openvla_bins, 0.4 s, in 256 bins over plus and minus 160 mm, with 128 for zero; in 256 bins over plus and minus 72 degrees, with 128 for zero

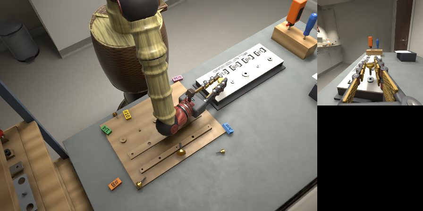R 235 -93 999, 74 -58 35, 67 56 -48, 27. Base. Camera 891, -9 -57 -81

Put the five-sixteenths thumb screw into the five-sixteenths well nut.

128 132 135 128 127 129 0 128 128 128
